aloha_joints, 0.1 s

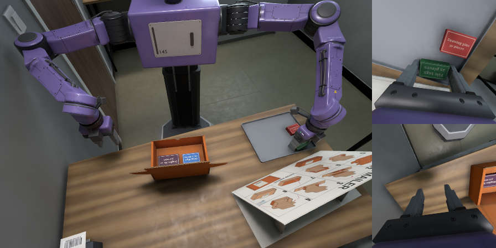R joints 102 63 76 110 -55 -102 73, 477 -273 976, 0 0 -100, -9 100 0, 50. L joints 122 74 32 92 -61 -74 56, 464 488 859, 0 0 -100, -40 92 0, 71. Torso joints 771. Base. Camera 839 37 1579, -57 -2 -82, 3 100 -5
[2.122, 1.292, 0.566, 1.605, -1.063, -1.296, 0.977, 0.76, 1.779, 1.108, 1.324, 1.926, -0.952, -1.785, 1.272, 0.53, 0.771, 0.000, 0.000, 0.000]

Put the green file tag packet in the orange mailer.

[2.121, 1.292, 0.566, 1.604, -1.062, -1.296, 0.976, 0.73, 1.779, 1.108, 1.324, 1.926, -0.952, -1.784, 1.271, 0.53, 0.771, 0.000, 0.000, 0.000]
